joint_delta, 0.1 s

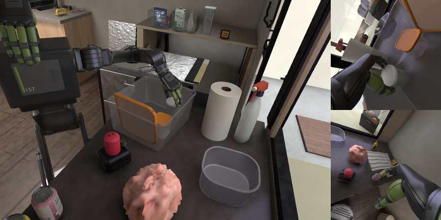R joints 149 10 -89 82 -69 97 -106, 358 36 444, 0 0 -100, 100 0 0, 96, tips 15 -12 123, 21 106 124, 4 106 125, -13 107 122, -28 104 102. L joints 114 130 -96 131 66 -70 6, 256 548 109, 4 27 -96, -98 -17 -9, 71, tips 14 -3 125, 24 -92 126, 6 -88 125, -10 -43 56, -22 -42 51. Torso joints 446. Camera 999 99 676, -71 39 -59, 44 90 7

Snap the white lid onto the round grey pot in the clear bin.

L500499500499501499500508t500504500i500497500m500495500r500500500l501501501
